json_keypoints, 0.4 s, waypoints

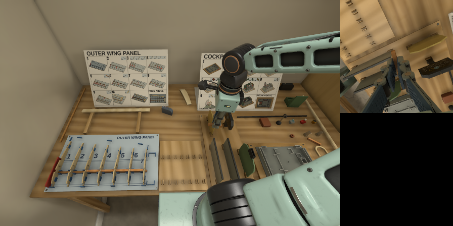R 352 -52 1023, -1 -1 -100, 99 -17 -1, 7. Base. Head -1 52. Camera -4 134 1536, 62 -1 -78, -1 -100 0
{"arm": {"points": [353.3, -51.1, 1142.7, 339.3, -49.8, 1022.7, 365.6, -54.4, 1022.6]}, "base": [0.0, 0.0, 0.000], "head": [-0.010, 0.899]}

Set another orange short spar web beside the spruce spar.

{"arm": {"points": [333.9, 98.2, 1131.2, 323.8, 97.9, 1011.2, 343.8, 97.9, 1011.2]}, "base": [-0.1, 0.1, 0.000]}
